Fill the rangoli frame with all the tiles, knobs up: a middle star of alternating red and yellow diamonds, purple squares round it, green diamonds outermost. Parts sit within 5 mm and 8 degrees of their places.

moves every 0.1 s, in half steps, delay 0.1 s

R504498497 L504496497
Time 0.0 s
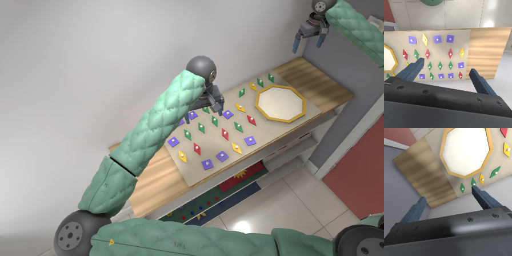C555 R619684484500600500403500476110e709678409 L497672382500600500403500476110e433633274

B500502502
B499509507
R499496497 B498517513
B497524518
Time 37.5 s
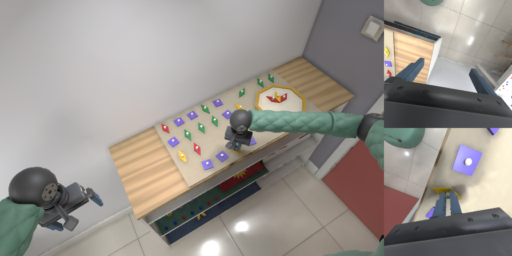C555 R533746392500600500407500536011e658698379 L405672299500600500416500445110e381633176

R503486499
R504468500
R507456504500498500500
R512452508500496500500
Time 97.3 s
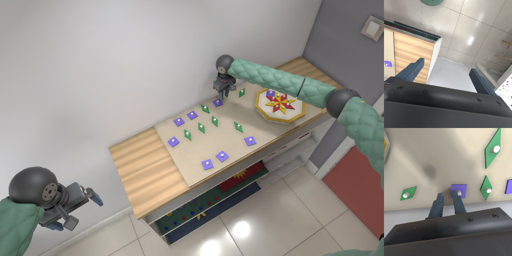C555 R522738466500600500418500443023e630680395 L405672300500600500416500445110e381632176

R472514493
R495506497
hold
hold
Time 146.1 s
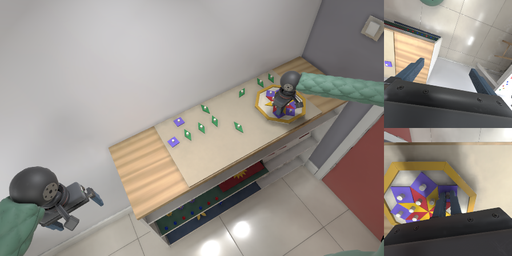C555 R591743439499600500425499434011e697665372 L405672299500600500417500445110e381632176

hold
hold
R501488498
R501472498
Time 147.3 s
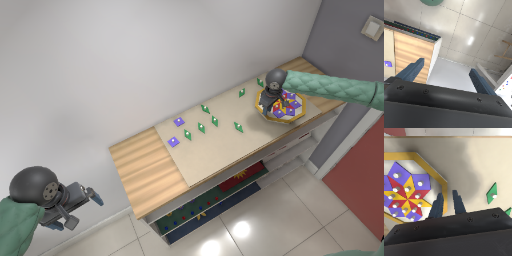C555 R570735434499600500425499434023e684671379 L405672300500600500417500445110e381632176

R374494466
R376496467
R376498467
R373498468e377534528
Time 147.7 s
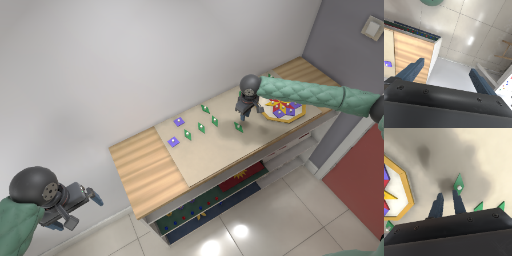C555 R539735426500600499426499433023e657683387 L405672299500600500416500445110e381632176

R375496469e374526524
R379496469
R377498468502498501500
R379496469
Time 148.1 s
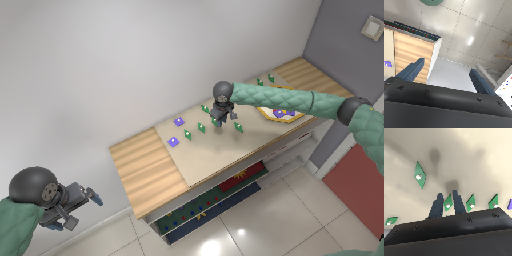C555 R514735419500600499426499433023e637687391 L405672299500600500416500445110e381632176

R379496469
R379500469e369508499
R379504469e369504493
R379510469e367506485
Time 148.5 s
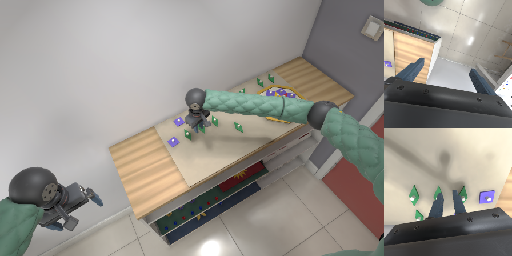C555 R486735412500600500426500432023e611690391 L405672299500600500416500445110e381632176

R391516472e378506479
R407520476e393504478
R437518482
R471514490
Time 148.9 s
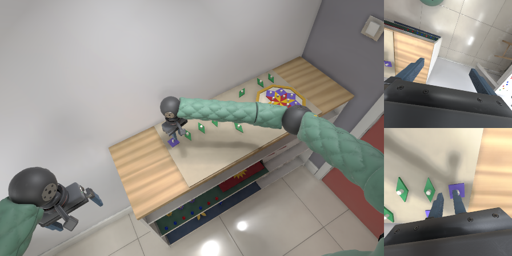C555 R461739406500600500426500432023e587691387 L405672299500600500416500445110e381632176

R495506497
hold
R502498501500498500500
hold
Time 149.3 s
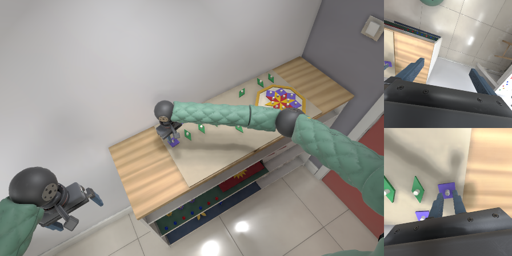C555 R457741405500600500426500432023e583692386 L405672299500600500416500445110e381632176

hold
R504506500
R504516500500502500500
R504518500
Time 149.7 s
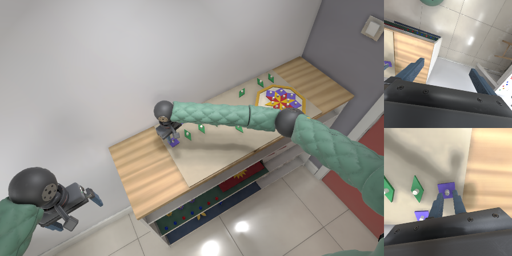C555 R457743405500600500427500432023e583693385 L405672299500600500417500445110e381632176

R504512500
R504506500
R503502499
hold
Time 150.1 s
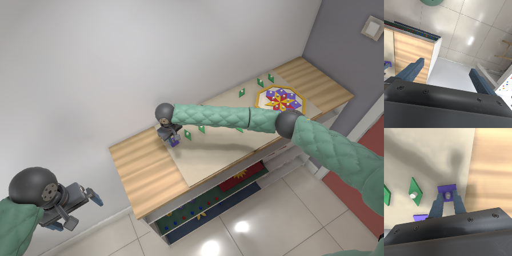C555 R457746405500600500426500432023e583694385 L405672299500600500416500445110e381632176

hold
hold
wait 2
R505498498
hold
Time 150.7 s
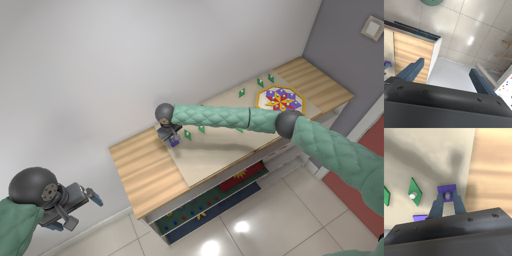C555 R457746405500600500426500432023e583694385 L405672299500600500416500445110e381632176

R504496500
hold
hold
R503498499500500500477
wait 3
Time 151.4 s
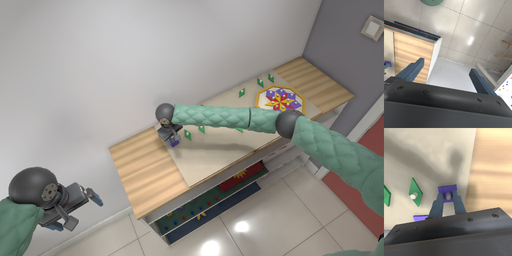C555 R458746405500600500426500432023e583694385 L405672299500600500416500445110e381632176

hold
hold
R503494499
R503476499
R504456500
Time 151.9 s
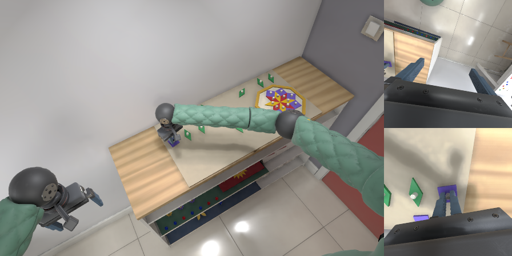C555 R457744405500600500426500432011e583693385 L405672299500600500416500445110e381632176

R511450501
R522454504500496500500
R552464517500492500500
R582476528500488500500e562488520
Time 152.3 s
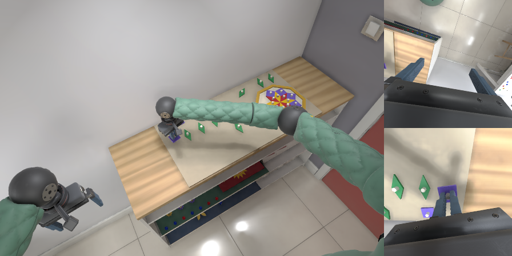C555 R461736406500600500428500431011e585691387 L405672299500600500416500445110e381632176

R604488534499486502500e584490520
R615494538499484502500e593492515
R616498536498484499500e591492510
R616498536498484499500e590488507
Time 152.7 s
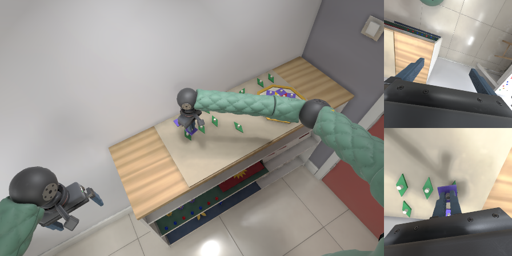C555 R484734414499600500436500423011e606689392 L405672299500600500416500445110e381632176

R617498539500482500500
R614498537500482500500
R615498538501484498500
R619498539501484498500
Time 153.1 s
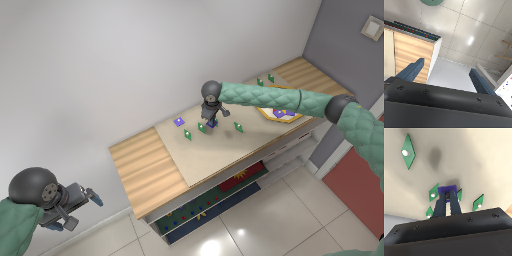C555 R509734423500600500447500415011e630685393 L405672299500600500417500445110e381632176

R617498539498484499500
R617498539498484499500e586472489
R616498536500484500500e582468488
R616498536500482500500e580470484
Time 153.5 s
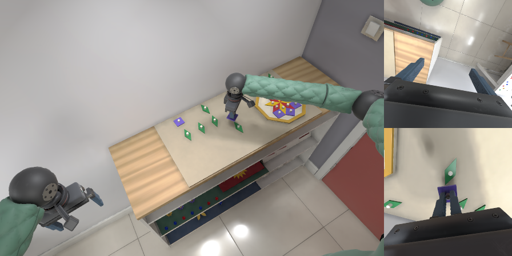C555 R535734432500600500458500409011e652679391 L405672299500600500416500445110e381632176

R615500538500482500500
R617500539500484500500
R619502539500484500500
R612506536500484500500
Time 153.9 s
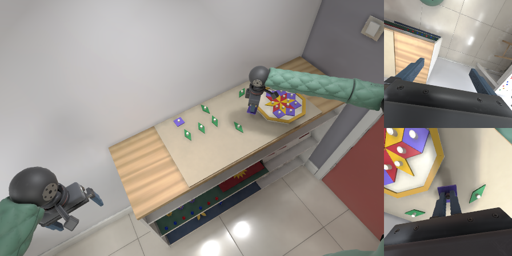C555 R560734440500600500470500405011e672672386 L405672299500600500416500445110e381632176

R597508531500486500500
R576510522500490500500
R548508515500494500500
R520504505
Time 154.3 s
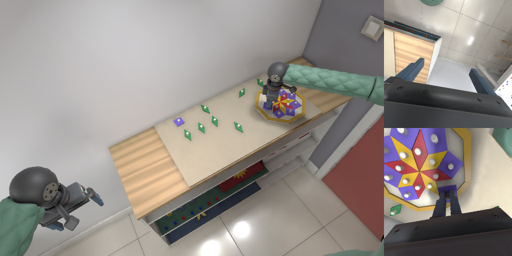C555 R580737447500600500479500402011e685666380 L405672299500600500417500445110e381632176

R505500498
hold
hold
hold
hold
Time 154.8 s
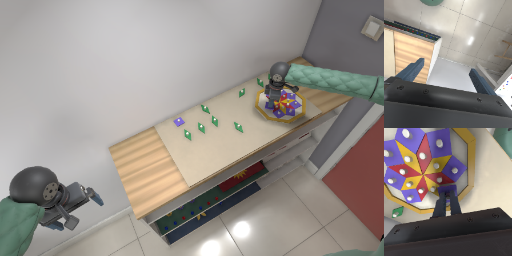C555 R581737448500600500480500402011e687666379 L405672300500600500416500445110e381632176

hold
R499498497
R497498496
hold
hold
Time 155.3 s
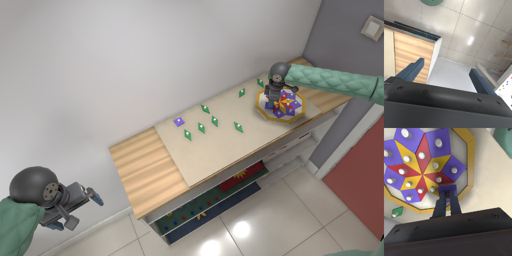C555 R581737447500600500480500402011e687666379 L405672300500600500416500445110e381632176

R501496498
hold
R499502497500498500500
R497512496499498502500
R499518497498500504500
R501518498497500505500e489508504
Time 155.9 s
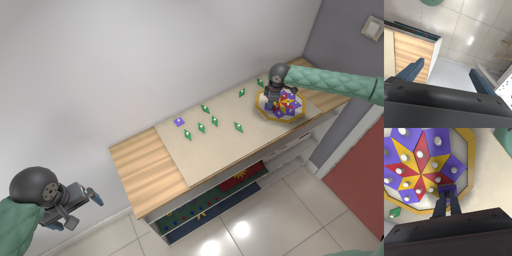C555 R580740447499600499481499402011e687666379 L405672299500600500417500445110e381632176

R500510500
R502504501
R503500499
R504498500503500499500
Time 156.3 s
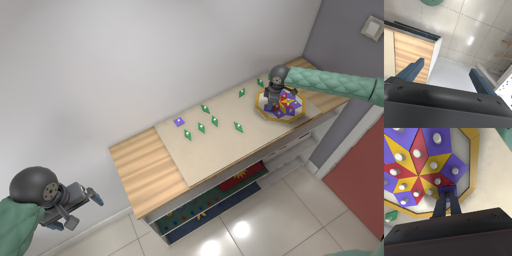C555 R580742447497600498481497402011e687667379 L405672300500600500416500445110e381632176

R504500500504500497500
R503502499503500495500
R501502498503500495500
R499500497
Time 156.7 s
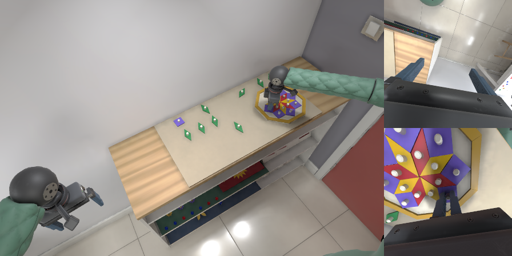C555 R581743448500600500481500402011e686667379 L405672300500600500417500445110e381632176

R499500497
hold
hold
R501498498500500500512
hold
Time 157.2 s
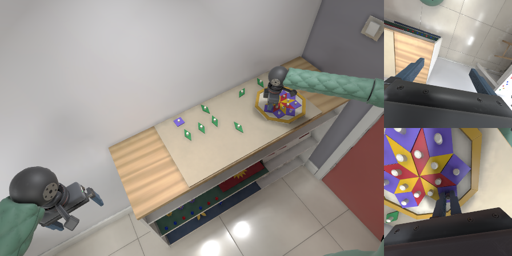C555 R581743448500600500481500402011e686667379 L405672299500600500416500445110e381632176

hold
hold
R501496498
R501482498
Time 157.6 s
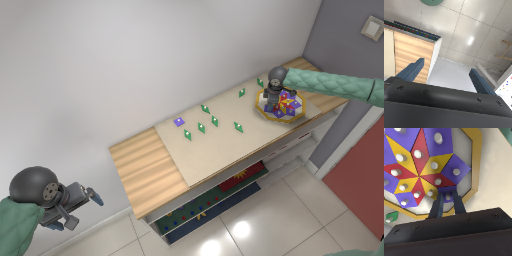C555 R581743448500600500481500402023e686667379 L405672300500600500416500445110e381632176

R499468497
R493464496500502500500
R479466496500504500500
R447474494500510500500
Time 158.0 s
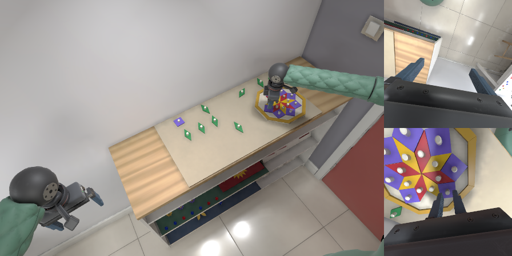C555 R579737447500600500479500402023e685666380 L405672299500600500417500445110e381632176

R415482491500514500500
R392490488500518500500
R384496486500520500500e401536537
R382496486500520500500
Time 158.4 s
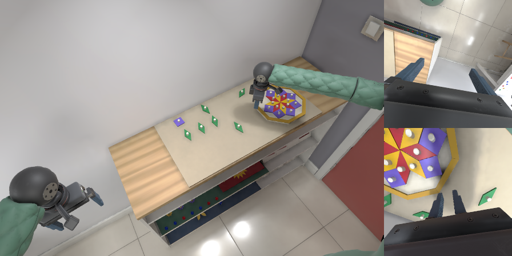C555 R556735445500600500467500406023e669673387 L405672300500600500416500445110e381632176

R379494486502520501500
R382496486502520501500
R378496484500522500500
R379496486500522500500
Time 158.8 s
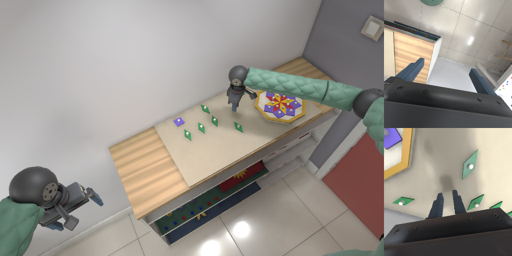C555 R533735443500600500454500411023e652678391 L405672299500600500416500445110e381632176

R378498488502520501500e376518516
R383498488502520501500
R381496487502520501500
R379498486499520502500
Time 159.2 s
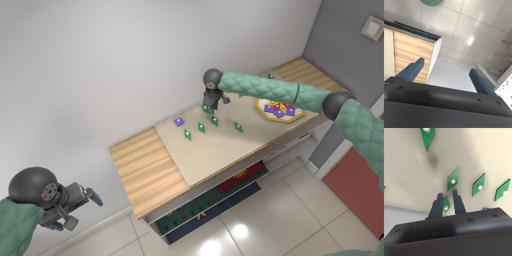C555 R502735440501600500439500421023e620683395 L405672299500600500417500445110e381632176

R381500487501522503500
R383506488502520501500e367504489
R386514487502520501500e365500484
R400518490502518501500e378500479
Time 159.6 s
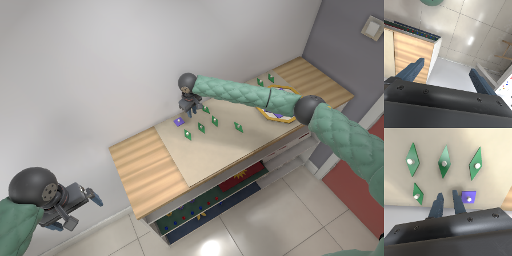C555 R478736437500600500428500430023e601684393 L405672299500600500417500445110e381632176

R422522490500514500500
R456518494502508501500
R483510498
hold
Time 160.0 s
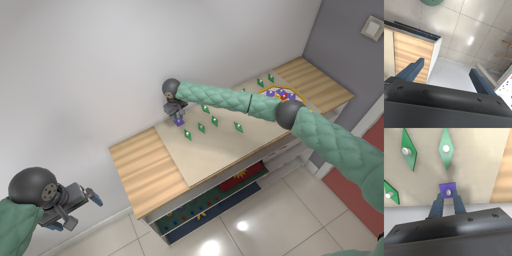C555 R463741436501600500422501437023e583685390 L405672299500600500416500445110e381632176

R503498499499500502500
hold
hold
hold
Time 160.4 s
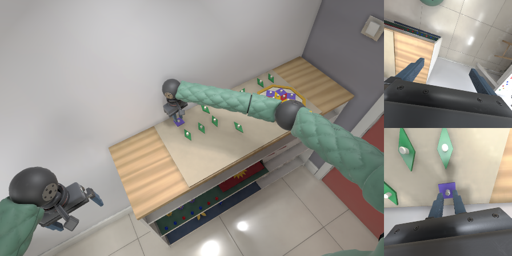C555 R463741436500600500422500437023e582685389 L405672299500600500417500445110e381632176

hold
R504496500
R506496501
hold
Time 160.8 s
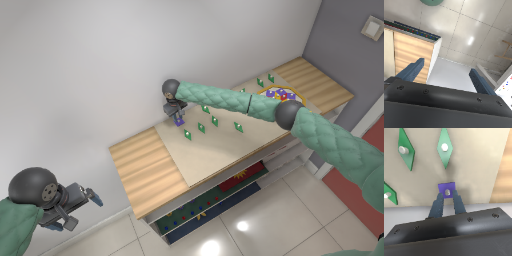C555 R463741436500600500422500437023e582685389 L405672299500600500417500445110e381632176

hold
hold
R503508499
R504516497
R504518497500502500500
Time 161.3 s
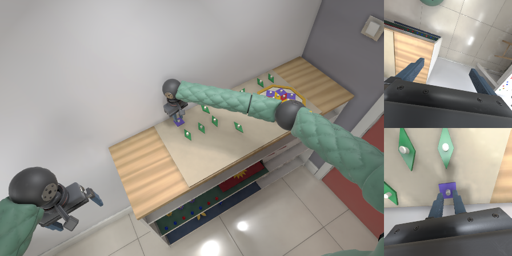C555 R463742436500600500422500437023e582685389 L405672299500600500416500445110e381632176

R503512499
R503506499
R503502499
hold
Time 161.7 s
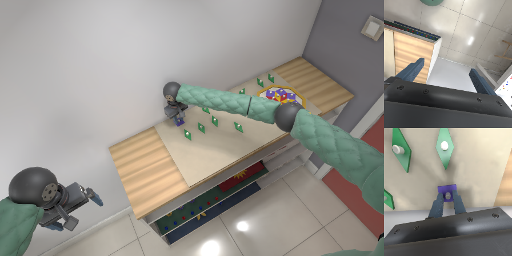C555 R463746436500600500422500438023e582687388 L405672299500600500416500445110e381632176

hold
hold
R503496499500500500477
hold
hold
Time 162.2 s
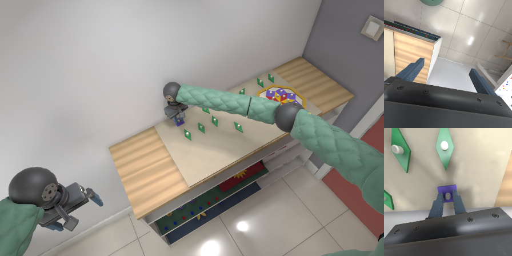C555 R463746436500600500422500438012e582687388 L405672299500600500416500445110e381632176

hold
R504486500
R504466500
R507452499
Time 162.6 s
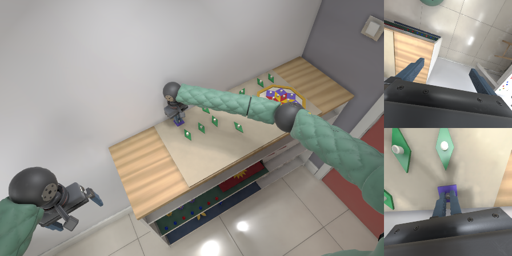C555 R463745436500600500422500438011e582687388 L405672299500600500416500445110e381632176

R515452501
R539460506
R571470515e548490515
R598484522500502500500e572496516
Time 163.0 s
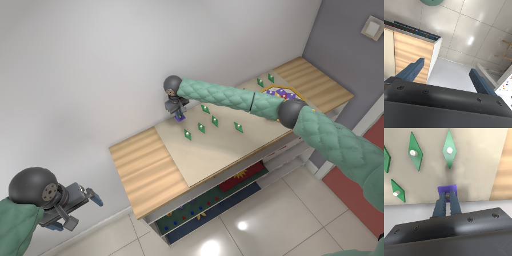C555 R469735437500600500422500438011e591684392 L405672299500600500416500445110e381632176

R615492524e586502512
R620498524497502501500e589504506
R622496525
R623498526500502500500
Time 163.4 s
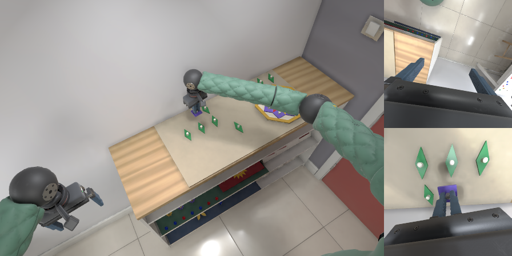C555 R490734442500600500421500439011e609684394 L405672299500600500416500445110e381632176

R623500526500504500500
R621496527
R623498526e584486493
R622498525500502500500e580482493
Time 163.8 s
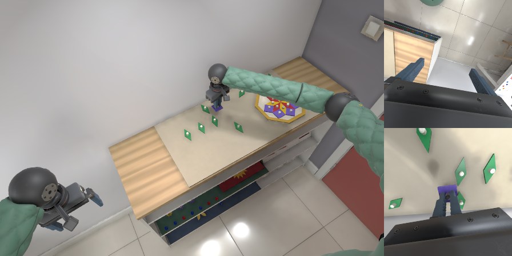C555 R517734448499600500420500440011e633683393 L405672299500600500417500445110e381632176

R622498525
R625500527500504500500
R620500524
R622502525
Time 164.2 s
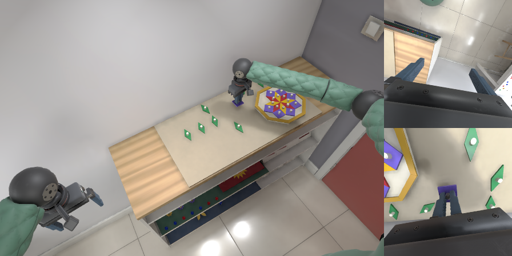C555 R544734454499600500419500442011e654679390 L405672299500600500417500445110e381632176

R623504526498502499500
R611508524e555478483
R593508520501502498500
R565506513
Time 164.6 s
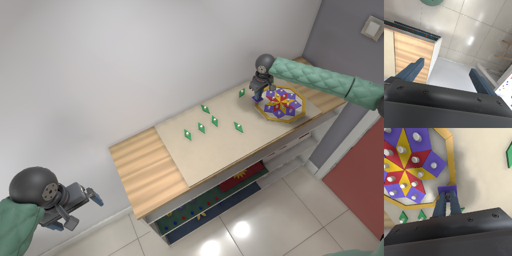C555 R570736460500600499418499443011e672674385 L405672299500600500417500445110e381632176

R531504505
R511502501
R503500499
hold
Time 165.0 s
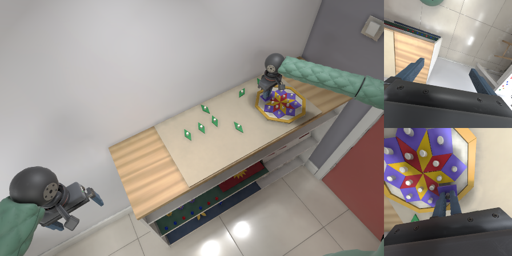C555 R579738462500600500418500443011e677672383 L405672300500600500417500445110e381632176

hold
hold
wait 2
R499496497
R497496496
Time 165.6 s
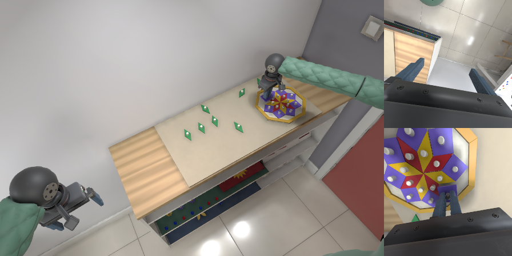C555 R579738462500600500418500443011e677672383 L405672300500600500416500445110e381632176

hold
hold
hold
R501508498500502504500
R498518499501502507500
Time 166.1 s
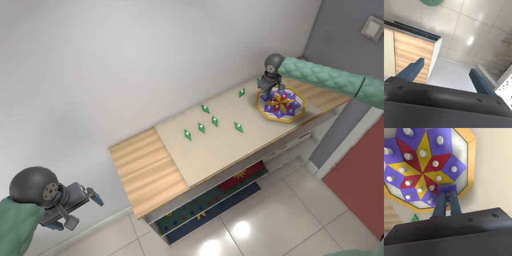C555 R578737462500600500418500443011e677672383 L405672300500600500416500445110e381632176

R498518499502502505500
R501514498502500505500
R504508497
R504504497
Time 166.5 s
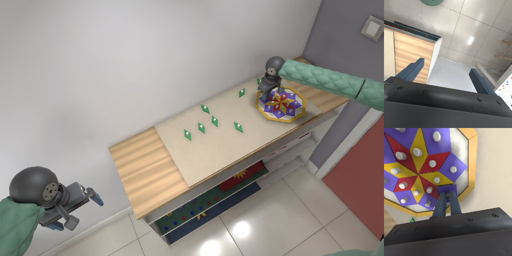C555 R578742462496600501417497444011e678674382 L405672300500600500416500445110e381632176

R504500497501500498500
R506500496500500496500
R505502498498500495500
R501502498498500495500
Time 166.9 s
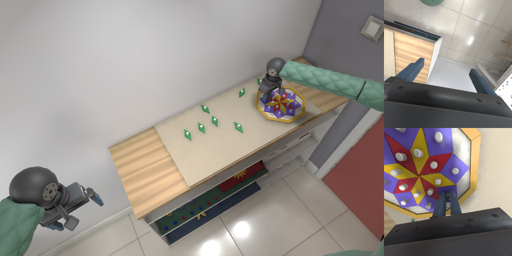C555 R579743462497600501417498444011e679674381 L405672299500600500417500445110e381632176

R501502498
R499502497
hold
hold
